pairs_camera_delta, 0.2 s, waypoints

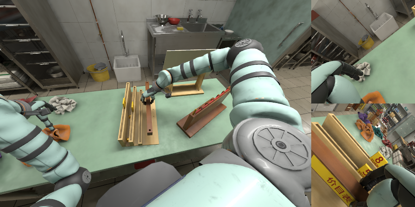R -45 -4 631, -5 63 78, -99 5 -10, 21, tips 13 22 104, 20 56 105, 5 56 105. L -404 58 407, -4 64 77, 48 69 -55, 81, tips 13 10 103, 18 -89 104, 3 -90 105. Base. Head -29 46. Camera 605, 4 -64 -77

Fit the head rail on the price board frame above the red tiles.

R: position x=+15 y=-32 z=-40 rotation rx=-0.4 ry=-2.6 rz=-3.0 grip=-15 thumb thumb_x=+2 thumb_y=+18 thumb_z=-5 index index_x=-1 index_y=-8 index_z=-2 middle middle_x=+0 middle_y=-8 middle_z=-3 | L: position x=+0 y=+0 z=+0 | base forward=+0 left=+0 turn_left=+0.0
